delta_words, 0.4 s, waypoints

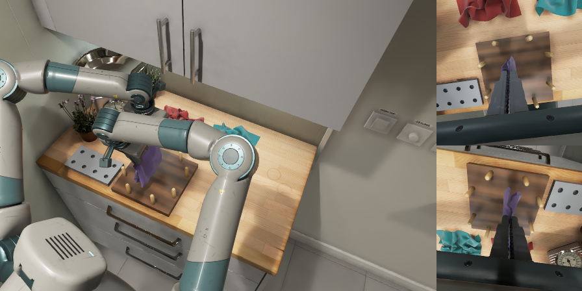R -211 892 607, 11 97 24, -91 0 41, 4. L -171 891 699, 4 99 10, 91 1 -41, 4. Base. Camera 1092, 5 79 61, 100 -6 0

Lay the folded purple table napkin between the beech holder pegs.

R left 48 down 26 away 34 tipaway 1 open 1 L left 47 down 26 away 35 tipaway 0 open 2 B500500500
